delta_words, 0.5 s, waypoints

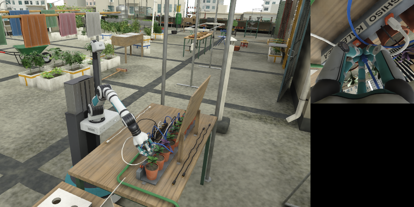R -17 878 1213, 50 86 -13, 78 -51 -36, 9, tips 0 -12 140, 11 -2 144, 10 9 142, -9 9 142, -11 -1 144. Base. Camera 983, 1 40 92, 100 -3 0

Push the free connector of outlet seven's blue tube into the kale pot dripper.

R left 3 down 17 away 3 tipnear 1 open 18t500525479i457513452m475469460r524469461l544510452 B500500500
